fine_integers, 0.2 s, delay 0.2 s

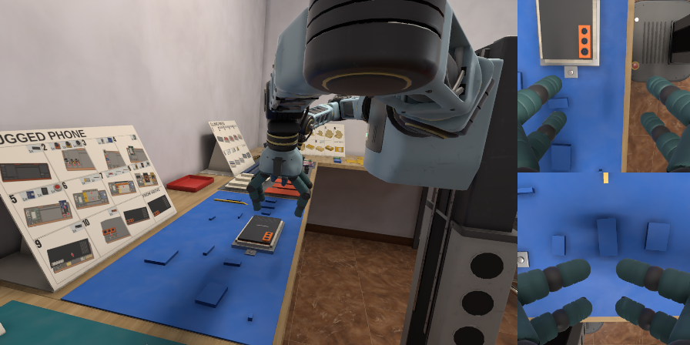R 362 -227 87, 26 0 -97, -2 -100 0, 17, tips 19 -17 109, 19 17 109, -19 17 110, -19 -18 109. L 309 127 136, 1 -27 -96, -100 1 -1, 70, tips 19 43 129, 19 -43 129, -19 -43 129, -19 43 129. Base. Camera 238 708 326, 20 -96 -21, -97 -21 6
36225,-22742,8683,31124,-365,4133,1743,1857,-1698,10941,1857,1665,10909,-1857,1731,10961,-1857,-1754,10919,30919,12692,13562,20644,-20964,2905,7036,1860,4348,12943,1857,-4309,12900,-1857,-4330,12904,-1857,4318,12899,0,0,0

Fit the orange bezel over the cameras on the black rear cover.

36245,-22745,8675,31110,-365,4124,1742,1857,-1692,10945,1857,1679,10921,-1857,1759,11038,-1857,-1763,10911,30270,14865,13900,20681,-20954,2735,7014,1859,4347,12950,1857,-4306,12900,-1857,-4323,12904,-1857,4223,12927,0,-8,-3
